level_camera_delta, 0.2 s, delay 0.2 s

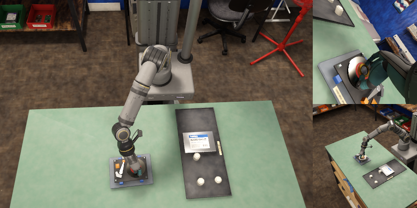R -53 1151 332, 0 100 0, 42 0 -91, 18, tips 11 17 91, 14 59 91, 5 38 53. Base. Camera 1190, 3 87 50, 100 -3 0

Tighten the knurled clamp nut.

R500500500500501500485t508517493i503484493m500500500 B500500500
